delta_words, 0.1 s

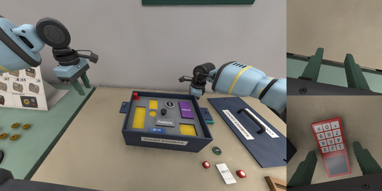R 287 432 409, 0 100 0, 34 0 94, 64. L -255 264 324, 0 100 0, -11 0 -99, 38. Base. Head 6 43. Camera 1305, 0 68 73, 100 0 0

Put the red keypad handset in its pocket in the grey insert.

R down 2 tipaway 0 L right 0 B500500500 E500500
